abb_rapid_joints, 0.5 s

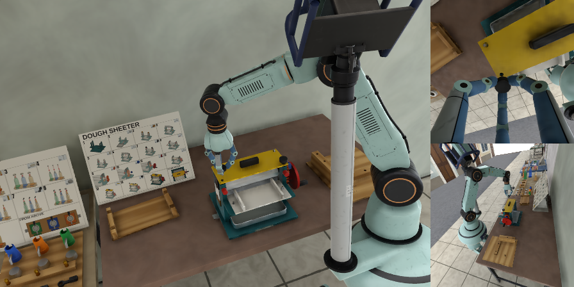R joints -58 19 90 -8 66 -154, 270 420 261, 0 0 -100, -82 -57 0, 22, tips 0 -18 145, 17 10 146, -16 10 146. Torso joints 251. Base. Camera -596 655 978, 80 -21 -57, -31 -95 -10
MoveAbsJ [-57.8,19.0,90.5,-8.2,66.1,-153.7], vmax, fine, tool0;
g_MoveTo 21.6;
Set_thumb [0.0,-18.0,145.0];
Set_index [16.8,10.1,146.1];
Set_middle [-16.0,9.9,145.6];
Set_torso [251.4];
Set_base [0.0,0.0,0.0];

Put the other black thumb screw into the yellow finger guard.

MoveAbsJ [-57.9,19.0,91.2,-8.3,65.0,-153.5], vmax, fine, tool0;
g_MoveTo 23.2;
Set_thumb [0.0,10.6,127.2];
Set_index [-21.4,-12.0,113.0];
Set_middle [21.7,-9.6,114.6];
Set_base [-0.1,0.0,0.0];
